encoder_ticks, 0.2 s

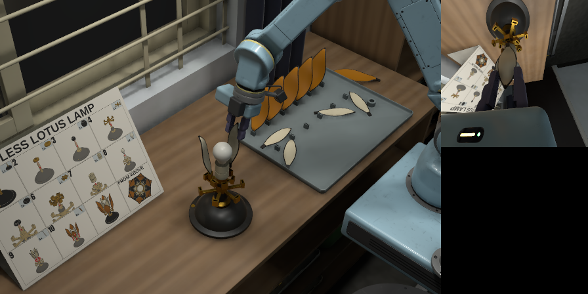R joints -20 28 11 116 6 35 -79, 448 264 257, -1 25 -97, -100 4 2, 26. Torso joints 532. Base. Camera -202 1042 1139, 50 -55 -67, -73 -69 2
1819,2366,2177,3366,2117,2452,1144,26,532,0,0,2048

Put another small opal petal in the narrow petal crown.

1817,2367,2176,3366,2116,2449,1146,0,532,0,0,2048
